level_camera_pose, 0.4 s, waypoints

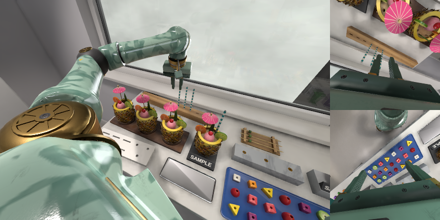R 352 317 -15, 0 100 1, -62 -1 78, 110. L 57 322 516, 6 98 20, -97 1 25, 23. Base. Head 52 42. Camera 569, 0 68 74, 100 0 0
R588579246500600501438499578110 L514580379506598520403501525023 B500500500 E500500

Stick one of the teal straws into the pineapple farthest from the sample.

L521587402507598521403501525023 E499500
